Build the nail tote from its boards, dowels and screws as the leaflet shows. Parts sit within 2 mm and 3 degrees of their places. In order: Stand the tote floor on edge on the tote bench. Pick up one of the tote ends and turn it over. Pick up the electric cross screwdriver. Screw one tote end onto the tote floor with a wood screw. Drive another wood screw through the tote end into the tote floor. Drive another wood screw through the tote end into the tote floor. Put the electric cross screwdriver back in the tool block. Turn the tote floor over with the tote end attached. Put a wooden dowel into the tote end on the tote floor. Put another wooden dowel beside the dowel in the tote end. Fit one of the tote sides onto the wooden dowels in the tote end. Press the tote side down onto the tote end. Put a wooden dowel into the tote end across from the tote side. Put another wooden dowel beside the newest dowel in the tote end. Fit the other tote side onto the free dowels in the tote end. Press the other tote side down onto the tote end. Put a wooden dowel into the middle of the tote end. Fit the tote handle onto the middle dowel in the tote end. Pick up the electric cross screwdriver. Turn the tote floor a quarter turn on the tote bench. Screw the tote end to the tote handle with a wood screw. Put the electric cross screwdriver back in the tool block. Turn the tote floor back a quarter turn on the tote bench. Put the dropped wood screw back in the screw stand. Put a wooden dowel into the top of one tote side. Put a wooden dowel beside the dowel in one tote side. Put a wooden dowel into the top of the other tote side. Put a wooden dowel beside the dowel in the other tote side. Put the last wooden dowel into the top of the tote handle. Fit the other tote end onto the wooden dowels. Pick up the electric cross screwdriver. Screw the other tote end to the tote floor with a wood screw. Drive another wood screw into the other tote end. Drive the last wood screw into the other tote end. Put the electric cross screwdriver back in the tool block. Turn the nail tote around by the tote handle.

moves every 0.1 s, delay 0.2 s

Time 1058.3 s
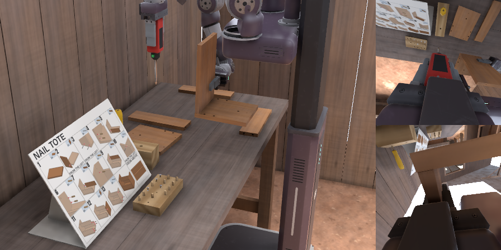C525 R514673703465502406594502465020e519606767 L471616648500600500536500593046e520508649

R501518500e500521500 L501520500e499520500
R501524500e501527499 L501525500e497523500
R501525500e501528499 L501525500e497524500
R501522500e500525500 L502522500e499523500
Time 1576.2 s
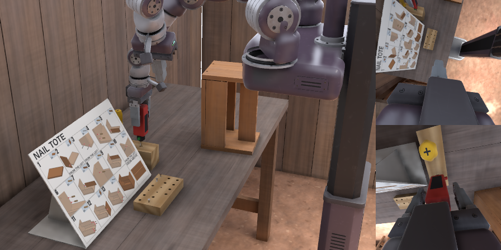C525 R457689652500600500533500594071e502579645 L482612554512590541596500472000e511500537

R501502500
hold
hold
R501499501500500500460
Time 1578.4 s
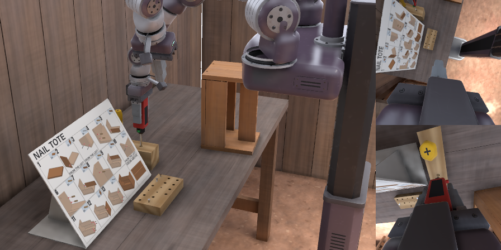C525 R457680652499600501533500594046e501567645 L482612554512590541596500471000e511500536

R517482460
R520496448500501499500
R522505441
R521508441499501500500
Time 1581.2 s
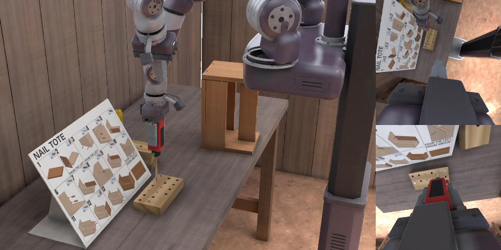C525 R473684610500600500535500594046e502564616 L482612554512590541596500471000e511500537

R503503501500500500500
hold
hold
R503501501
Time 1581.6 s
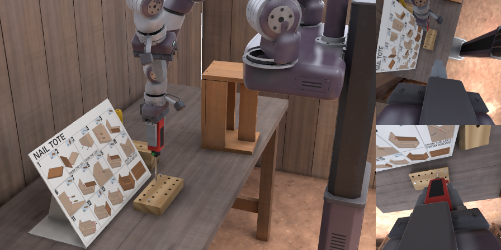C525 R473685610499600500535500594046e502564616 L482612554512590541596500471000e511500537

R503499501
R503495501
R503490501
R502486500
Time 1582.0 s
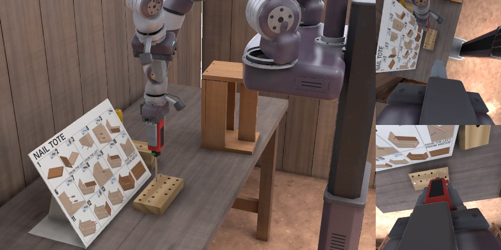C525 R473684610500600500535500594046e502563616 L482612554512590541596500471000e511500537

R502483500
R502479500
R501474501
R501471501
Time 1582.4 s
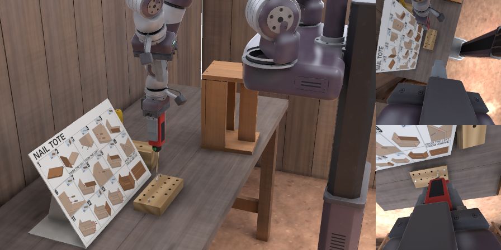C525 R473678610499600500535500594046e503557616 L482612554512590541596500471000e511500537

R501471501
R501481500
R501492500
hold
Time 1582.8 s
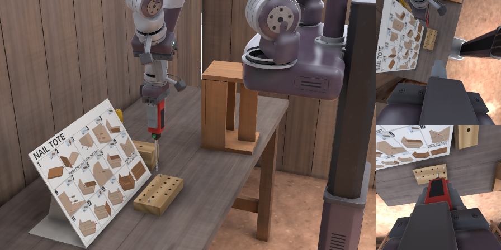C525 R473668610500600500535500594046e505548617 L482612554512590541596500471000e511500537

hold
R504494505
R507488512
R512480522
R517473530
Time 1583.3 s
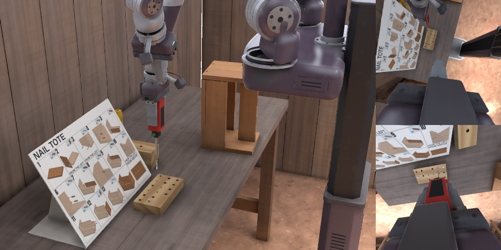C525 R474666611500600500535500594046e505545618 L482612554512590541596500471000e511500537

R521467536
R522463540
R523463541
R523463541
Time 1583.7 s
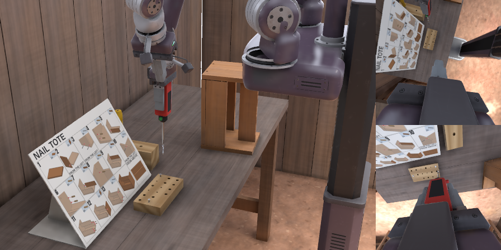C525 R480655624499600500535501594046e510531628 L482612554512590541596500471000e511500537

R523463541
R523463542
R523463542
R523463543
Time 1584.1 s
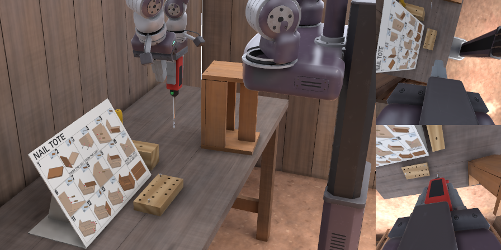C525 R489640641499600499535501594046e520517640 L482612554512590541596500471000e511500536

R523464543
R523464543
R523465542
R523466542
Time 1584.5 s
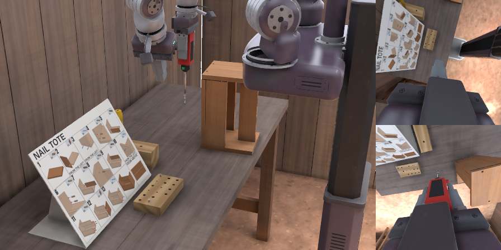C525 R497625659499600499535501594046e534506649 L482612554512590541596500471000e511500536

R522467542
R521467542
R521469542
R520473539
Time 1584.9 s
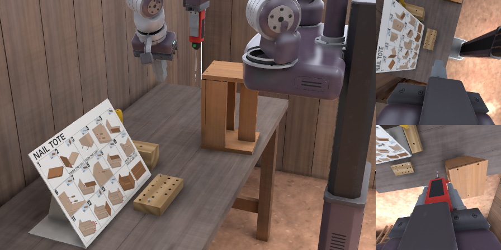C525 R506612676499600499535501594046e546500654 L482612554512590541596500471000e511500536

R516485530
R510496521
R505507511
R502512503
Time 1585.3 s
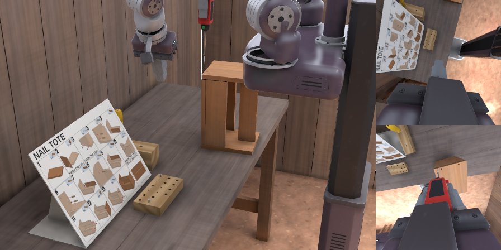C525 R513604691499600499535501594046e551499658 L482612554512590541596500471000e511500537

R501511500
R501507499
hold
R502499499
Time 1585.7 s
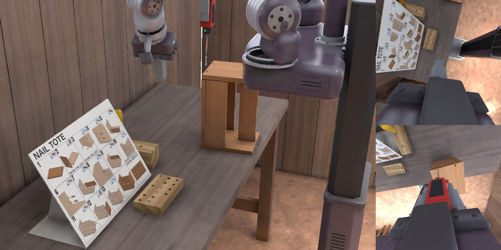C525 R513608693500600499535501594046e549501660 L482612554512590541596500471000e511500537

hold
hold
hold
hold
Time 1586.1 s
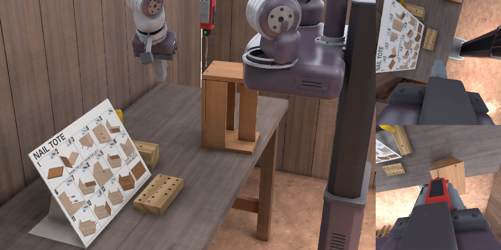C525 R513609693499600499535501594046e549501660 L482612554512590541596500471000e511500537

R501498498
hold
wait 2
R502501498
R503504497501500500500
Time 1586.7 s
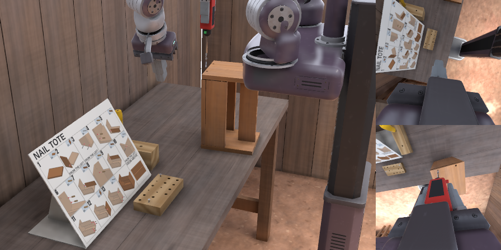C525 R513609692499600499535501594046e549501660 L482612554512590541596500471000e511500537

R503505497
R502504497
R502504498
R502504499
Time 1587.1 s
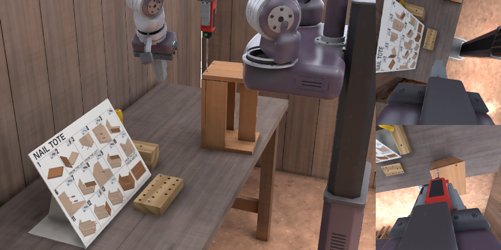C525 R514612692500600500535500594046e548501660 L482612554512590541596500471000e511500537

hold
hold
hold
R501502499
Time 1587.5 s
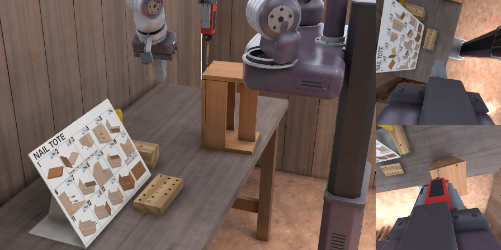C525 R514613692500600500535500594046e548502661 L482612554512590541596500471000e511500537

R501506499
R501509499
R501508499
R501506500
R501505499
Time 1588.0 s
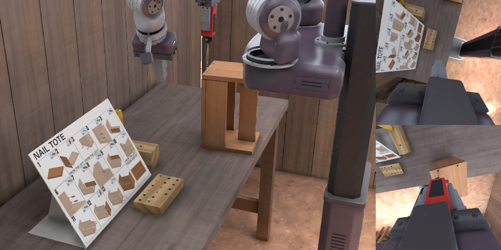C525 R514616691500600500535500594046e546504663 L482612554512590541596500471000e511500537

hold
R502505500500500499500
hold
hold
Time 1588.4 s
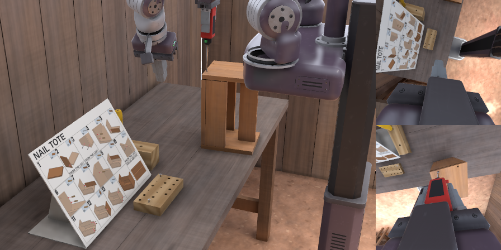C525 R514617691499600501535500594046e546504663 L482612554512590541596500472000e511500537

hold
R502505499
hold
R502506499
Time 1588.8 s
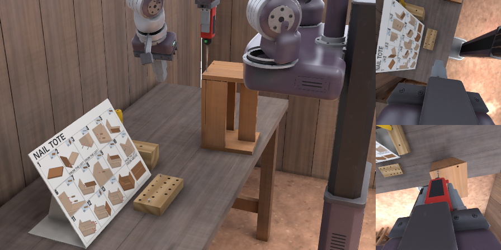C525 R514617692499600501535499594046e545504663 L482612554512590541596500471000e511500537

R502507500
R502508500
R502509499
R502510499
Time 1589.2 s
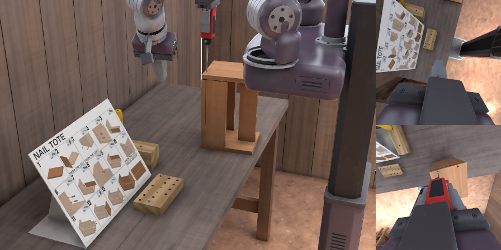C525 R514617691499600501535499594046e545504663 L482612554512590541596500471000e511500537

hold
R502511500
hold
hold
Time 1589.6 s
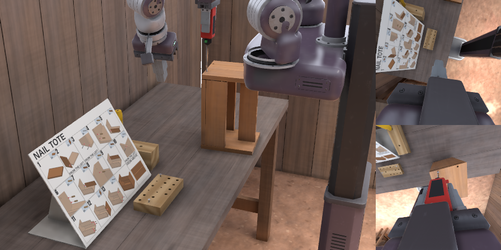C525 R514617691499600502535499594046e545504663 L482612553512590541596500471000e511500537

R501510500
hold
hold
hold
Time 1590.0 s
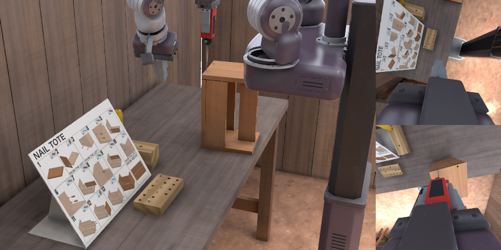C525 R514617691499600502535499594046e545504663 L482612553512590541596500471000e511500537

hold
hold
R502510500
hold
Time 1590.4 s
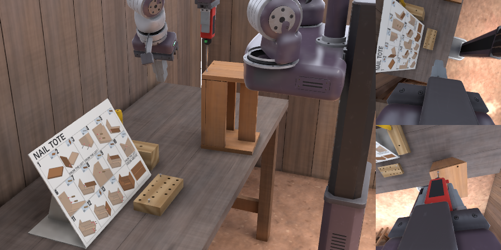C525 R514617691499600502535499594046e545504663 L482612553512590541596500471000e511500537

hold
hold
hold
hold
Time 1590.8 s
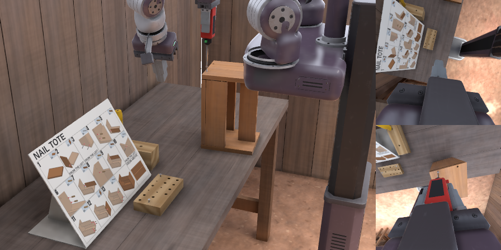C525 R514617691499600502535499594046e545504663 L482612553512590541596500471000e511500537

hold
hold
hold
hold
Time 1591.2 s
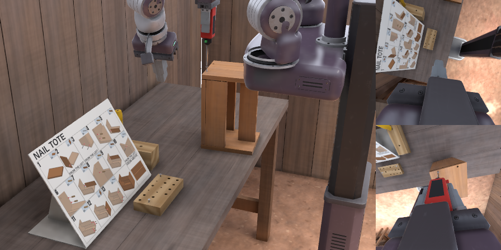C525 R514617691499600502535499594046e545504663 L482612554512590541596500471000e511500537

hold
hold
hold
hold
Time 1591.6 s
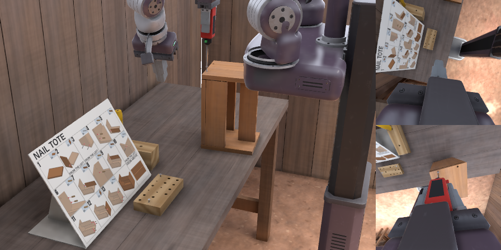C525 R514617691499600502535499594046e545504663 L482612553512590541596500471000e511500537

hold
R502510499
hold
hold
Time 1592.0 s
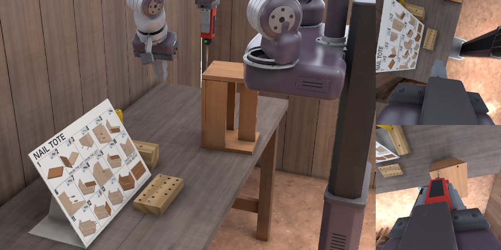C525 R514617691499600501535499594046e545504663 L482611553512590541596500471000e511500537

hold
hold
hold
R502510500
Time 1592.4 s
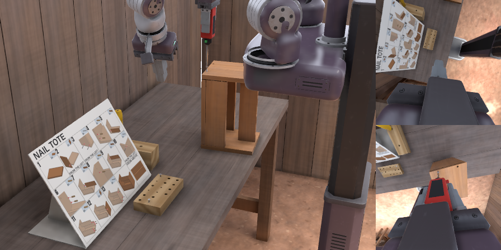C525 R514617691499600502535499594046e545504663 L482612554512590541596500471000e511500537

hold
hold
hold
hold
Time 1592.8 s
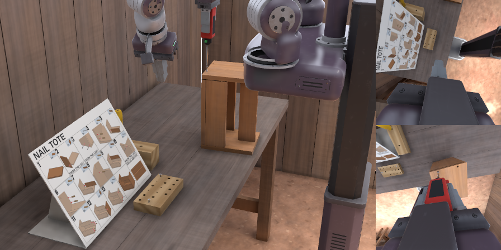C525 R514617691499600501535499594046e545504663 L482611553512590541596500471000e511500537

hold
hold
hold
hold
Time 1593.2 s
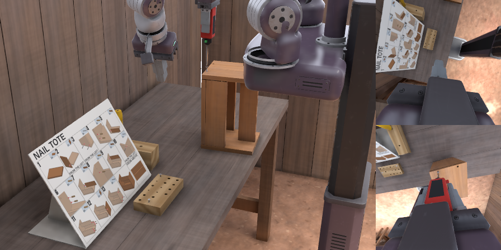C525 R514617692500600501535499594046e545504663 L482611553512590541596500471000e511500537

hold
hold
hold
hold
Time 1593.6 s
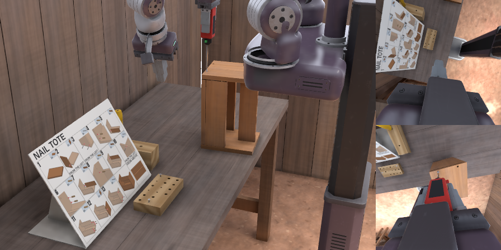C525 R514617691499600502535499594046e545504663 L482611554512590541596500471000e511500537

hold
hold
hold
hold
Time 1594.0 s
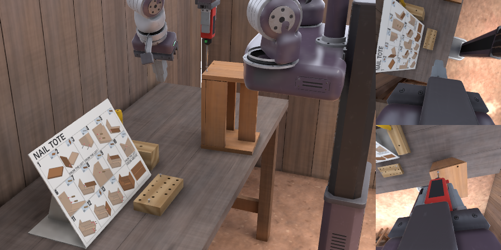C525 R514617691499600501535499594046e545504663 L482611554512590541596500471000e511500537

hold
hold
hold
hold
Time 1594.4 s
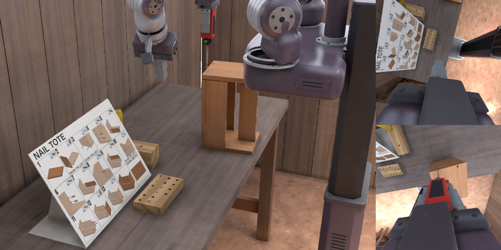C525 R514617691499600501535499594046e545504663 L482611554512590541596500471000e511500537

hold
hold
hold
hold
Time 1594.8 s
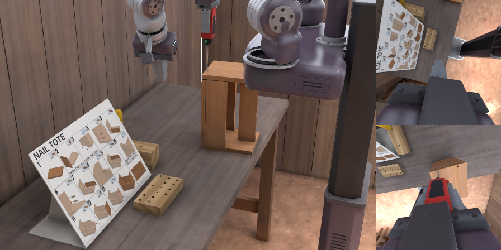C525 R514617691499600501535499594046e545504663 L482611554512590541596500471000e511500537

hold
hold
hold
hold
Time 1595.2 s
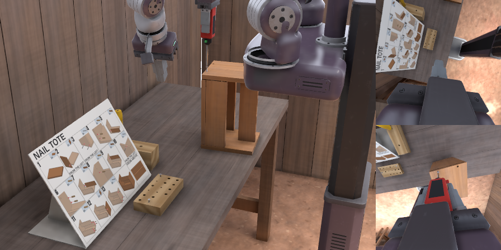C525 R514617691499600501535499594046e545504663 L482611554512590541596500471000e511500537

hold
hold
hold
hold
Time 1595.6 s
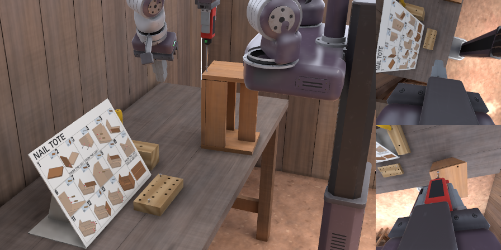C525 R514617691499600501535499594046e545504663 L482611554512590541596500471000e511500537

hold
hold
hold
hold
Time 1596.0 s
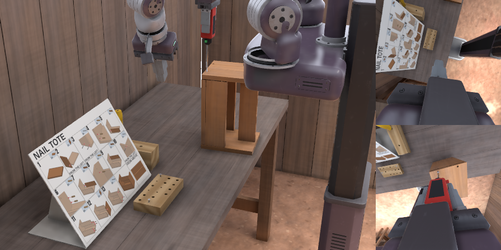C525 R514617691499600501535499594046e545504663 L482611554512590541596500471000e511500537

hold
hold
hold
hold
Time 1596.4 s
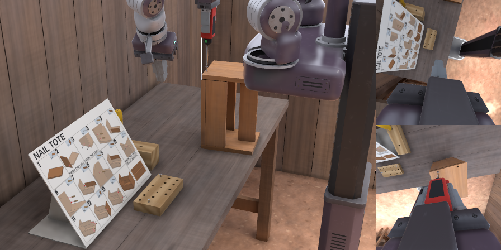C525 R514617691499600501535499594046e545504663 L482611554512590541596500471000e511500537

L501503509500498498500
L503506518500496496500
L505511532499493494500
L506516545499489491500
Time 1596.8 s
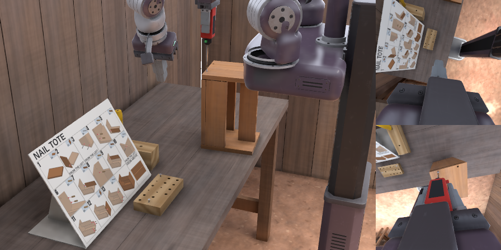C525 R514617691499600501535499594046e545504663 L482612556513590541596498473000e509501538

L508520553500487489500
L509521556500486488500
L509521557500486488500
L509520557500486488500
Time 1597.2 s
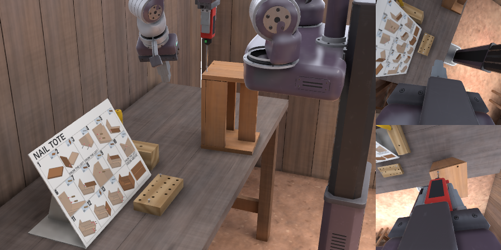C525 R514617691499600501535499594046e545504663 L485620574519589542598485488000e502506548

L509520558501486487500
L509521558501485487500
L509521558500485488500
L509520558500486488500
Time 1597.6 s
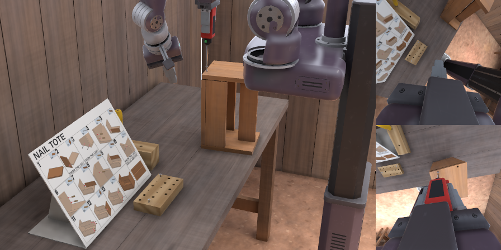C525 R514617692500600501535499594046e545504663 L488629597526585546594467508000e495516564

L508520558501486488500
L508520557501486488500
L509520558500485487500
L508520558500485487500
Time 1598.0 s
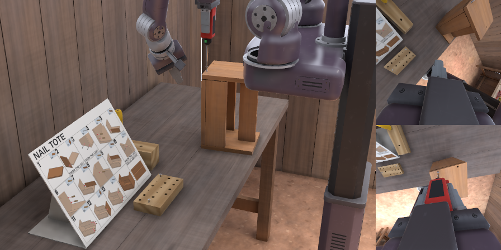C525 R514617692499600501535499594046e545504663 L492638620531581550583452526000e494528580

L508521558500485488500
L508520557501486488500
L508520557501486488500
L507520557500485487500
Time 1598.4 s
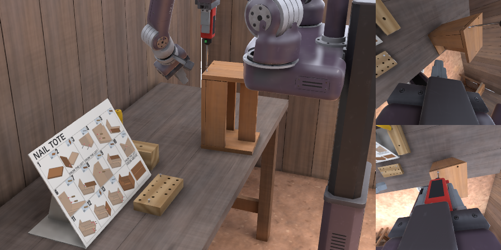C525 R514617692499600501535499594046e545504663 L495647644534576556566439543000e495541594

L507520557500485487500
L508520557500485488500
L508520557500486488500
L508519554500486488500
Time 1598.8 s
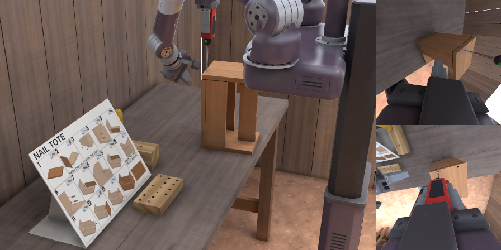C525 R514617692499600501535499594046e545504663 L497656668535570562544429555000e499558605

L509516545501488490500
L509511533501490493500
L508506519501494496500
L506502507501497498500
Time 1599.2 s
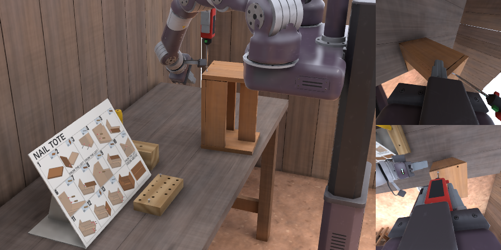C525 R514617692499600501535500594046e545504663 L501664688534565568523424561000e505574610

L503501502
hold
hold
hold
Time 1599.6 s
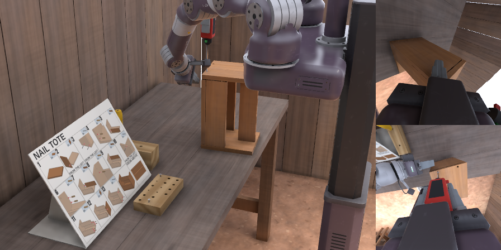C525 R514617692499600501535499594046e545504663 L503665691533564570518423562000e507576611

hold
hold
hold
L499499500
